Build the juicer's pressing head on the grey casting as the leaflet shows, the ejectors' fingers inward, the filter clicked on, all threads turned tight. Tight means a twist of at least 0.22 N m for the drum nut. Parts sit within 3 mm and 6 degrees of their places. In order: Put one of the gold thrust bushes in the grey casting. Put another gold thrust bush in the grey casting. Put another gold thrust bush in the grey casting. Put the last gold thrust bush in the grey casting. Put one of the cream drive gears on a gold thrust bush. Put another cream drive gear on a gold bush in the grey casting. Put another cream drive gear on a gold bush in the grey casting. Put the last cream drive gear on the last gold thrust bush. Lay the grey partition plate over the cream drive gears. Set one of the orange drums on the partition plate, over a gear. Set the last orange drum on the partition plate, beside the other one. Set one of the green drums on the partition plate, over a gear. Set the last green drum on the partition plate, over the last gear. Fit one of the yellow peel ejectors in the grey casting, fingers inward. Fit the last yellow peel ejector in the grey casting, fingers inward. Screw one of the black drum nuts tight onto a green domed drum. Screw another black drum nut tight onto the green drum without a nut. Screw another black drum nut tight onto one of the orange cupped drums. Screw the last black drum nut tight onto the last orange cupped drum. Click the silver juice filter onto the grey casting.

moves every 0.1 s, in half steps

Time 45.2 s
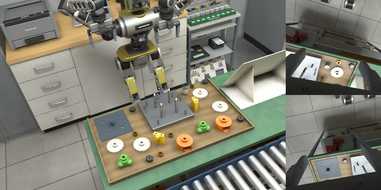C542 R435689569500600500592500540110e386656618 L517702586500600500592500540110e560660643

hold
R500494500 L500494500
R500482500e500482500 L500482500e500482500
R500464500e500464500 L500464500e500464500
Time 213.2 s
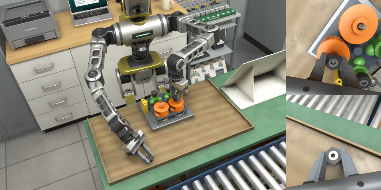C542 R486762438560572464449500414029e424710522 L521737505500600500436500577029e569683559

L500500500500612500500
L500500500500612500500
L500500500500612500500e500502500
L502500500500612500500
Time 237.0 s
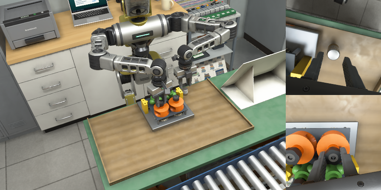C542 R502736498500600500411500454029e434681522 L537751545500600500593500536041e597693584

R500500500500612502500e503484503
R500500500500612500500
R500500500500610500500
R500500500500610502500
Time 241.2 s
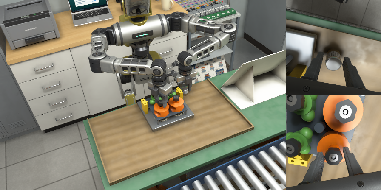C542 R502737498500600500579500438040e434685521 L536761545500600500593500536041e597697583

R500500500500476500500
R500500500500496500500
hold
hold
R500500500500500500478 L500500500500500500477
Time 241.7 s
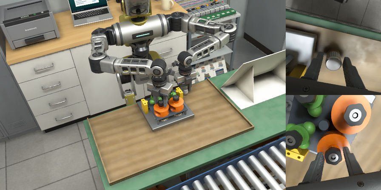C542 R502737498500600500585500447040e434685521 L536761545500600500593500536041e597697583

hold
hold
hold
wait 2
R500500500500546500500
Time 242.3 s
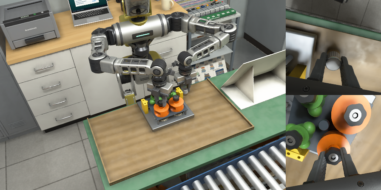C542 R502737498500600500585500448029e434685521 L536761545500600500593500536028e597697583

R500500500500592500500e500486502
R500500500500610500500
R500500500500612500500
R500500500500612500500
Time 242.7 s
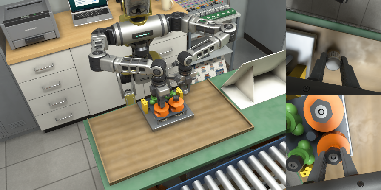C542 R502737498500600500526500403029e434683522 L536761545500600500593500536028e597697583

R500500500500612500500
R500500500500612500500
R500500500500612500500
R500500500500612500500
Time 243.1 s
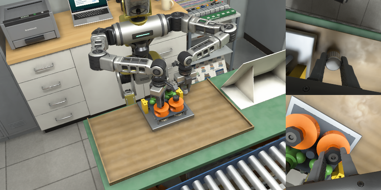C542 R502737498500600500446500416029e434682522 L536761545500600500593500536028e597697583

R500500500500610500500
R500500500500610500500
R500500500500612502500
R500500500500612502500
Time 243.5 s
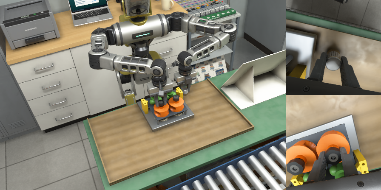C542 R502737498500600500401500484029e434680522 L536761545500600500593500536028e597697583

R500500500500612500500
R500500500500612500500e503484503
R500500500500606502500
R500500500500580502500
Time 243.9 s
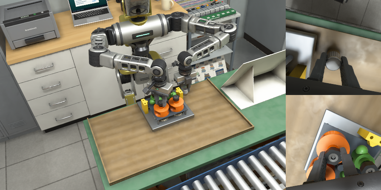C542 R502737498500600500421500561029e435678523 L536761545500600500593500536028e597697583

R500500500500554500500
R500500500500542500500
R500500500500540500500
R500500500500540500500
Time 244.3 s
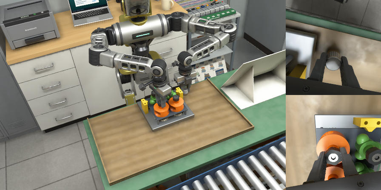C542 R502737498500600500447500585029e435677523 L536761545500600500593500536028e597697583

R500500500500538500500
R500500500500526500500
hold
hold
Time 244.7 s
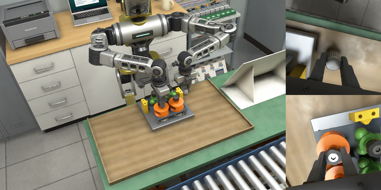C542 R502737498500600500462500592029e435676523 L536761545500600500593500536028e597697583

R500500500500502500512
R500496500 L500496500
R500478500 L498474500
R498458499500502500500 L489448499
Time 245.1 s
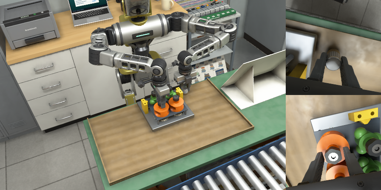C542 R502735498500600500463500593041e435675523 L536759545500600500593500536028e597696583

R489454497 L467430492
R471460493 L443428486
R443472486 L420438479
R418480479 L408452478e433464430
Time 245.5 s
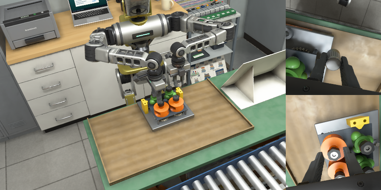C542 R496726496500600500463500593041e429672524 L525744542500600500593500536028e590690574

R405490475 L399468476
R402498473 L399482476
R402506473 L410500477
R407512476 L427514481
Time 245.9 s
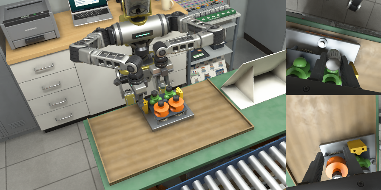C542 R475725490500600500463500593041e412672526 L504740537501600500593499536028e572685560

R430518483 L456528488
R454522489 L484534496
R478514493 L500522498
L500508500
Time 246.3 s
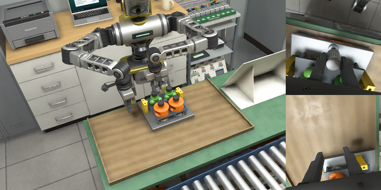C542 R463729487500600500463500593041e403675527 L498746536500600500593500536028e567688557

R500500500
hold
hold
L502508501
L502516501
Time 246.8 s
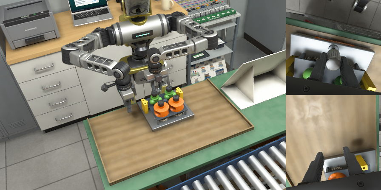C542 R463729487500600500463500593041e403675527 L498747536500600500593500536028e567689557

L500522500
L500524500
L500522500
L500518500
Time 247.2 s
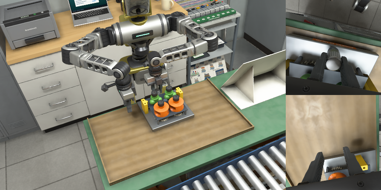C542 R463729487500600500463500593041e403675527 L498752536500600500593500536028e567691557

L500514500
L500516500
L500520500
L500524500
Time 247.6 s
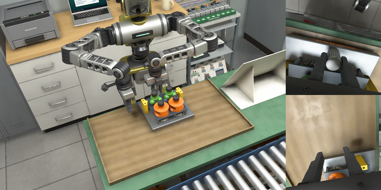C542 R463729488500600500463500593041e403675527 L498752536500600499593500536028e567692557

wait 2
L502516500
L502510500
L500504500
L500498500
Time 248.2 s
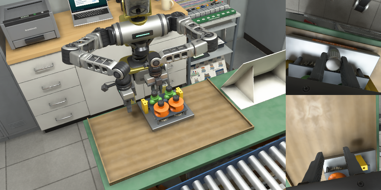C542 R463729487500600500463500593041e403675527 L498752536500600499593500536028e567692557

hold
hold
hold
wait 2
L500498500502500500513
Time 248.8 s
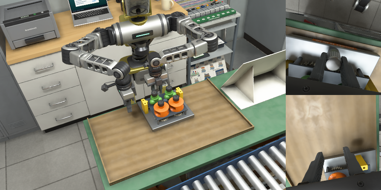C542 R463729487500600500463500593041e403675527 L498752536500600500593500536028e567692557

hold
hold
hold
L500486500
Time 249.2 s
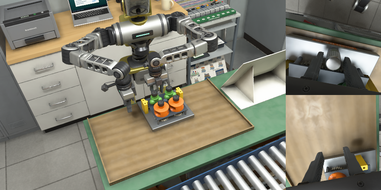C542 R463729487500600500463500593041e403675527 L498752536500600500593500536041e567692557

L502464500
L499444504
L497436513
L491438531
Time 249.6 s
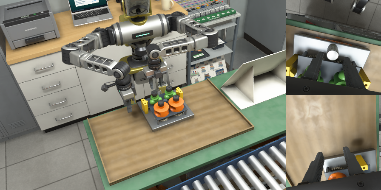C542 R463729487500600500463500593041e403675527 L498740538500600500593500536041e567687557

L486442557
L478452578e495464503
L476468586e492466502
L480486575
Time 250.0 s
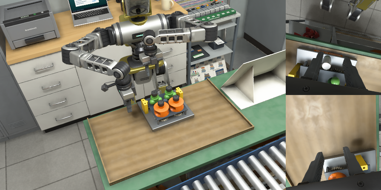C542 R463729487500600500463500593041e403675527 L494731554500600500593500536041e566679558

L485502553
L491510531
hold
hold
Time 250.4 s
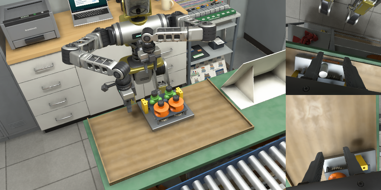C542 R463729487500600500463500593041e403675527 L492732560500600500593500536041e564678557

hold
hold
hold
hold
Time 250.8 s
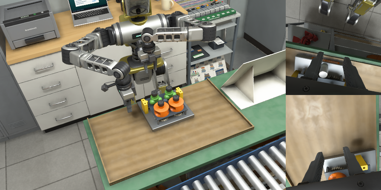C542 R463729487500600500463500593041e403675527 L492732560500600500593499536041e564678557

hold
hold
hold
hold
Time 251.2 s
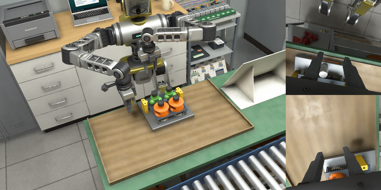C542 R463729487500600500463500593041e403675527 L492732560500600500593499536041e564678557

done
